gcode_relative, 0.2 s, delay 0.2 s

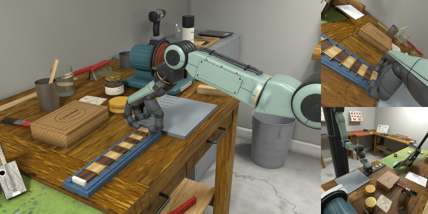R 651 14 24, -7 2 -100, 100 3 -7, 19, tips 22 30 129, 23 81 130, 8 54 76, -14 52 67. Base. Camera 151 649 463, 52 -75 -41, -83 -56 -2

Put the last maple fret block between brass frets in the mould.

G91 G1 X-0.4 Y-0.6 Z-1.0 A0.1 B-0.2 C0.1 S3.3
